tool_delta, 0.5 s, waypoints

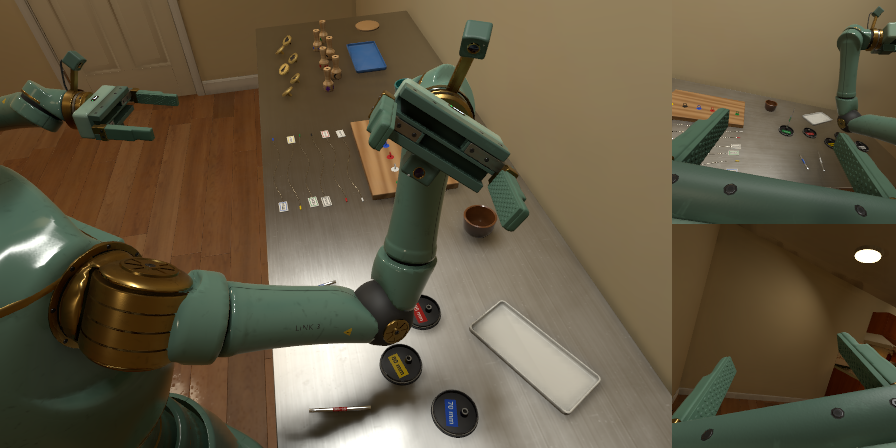R 71 216 256, -13 -30 -94, -83 -48 27, 107. L -333 407 671, 99 10 -8, -7 -7 -99, 110. Camera 691, -4 72 69, 100 6 0

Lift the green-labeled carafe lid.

R475550461430506495500
